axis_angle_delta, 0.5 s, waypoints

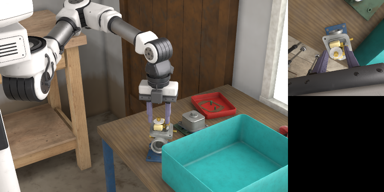R 589 -115 126, -1 -1 -100, 74 -67 0, 42. Base. Camera 25 -997 758, 44 76 -47, 86 -52 -3

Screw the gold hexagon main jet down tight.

position: -0.1 -0.1 1.0; gripper: 1.7
base: 0.0 0.0 0.0
